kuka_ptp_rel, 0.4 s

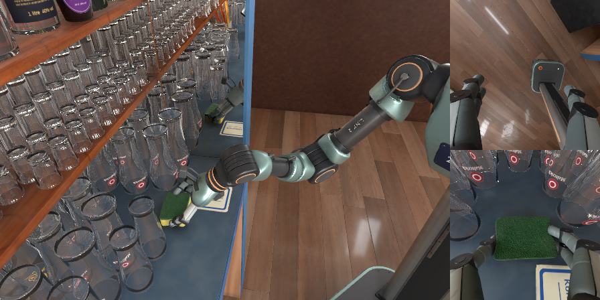R joints 22 21 101 -8 -89 123, 615 -451 24, 51 -48 -72, -63 -78 7, 76, tips 0 -48 145, 12 45 147, -12 46 146. L joints 13 121 139 -60 77 -48, 314 326 188, 0 0 -100, 0 -100 0, 126, tips 0 75 145, 12 -74 147, -12 -74 147. Torso joints 665. Camera 793 62 630, -42 -66 -62, -83 55 -2

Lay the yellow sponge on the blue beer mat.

R: PTP_REL {A1 -0.75, A2 -0.99, A3 4.43, A4 -1.04, A5 -3.69, A6 -0.55}
R: GRIP(60.8)
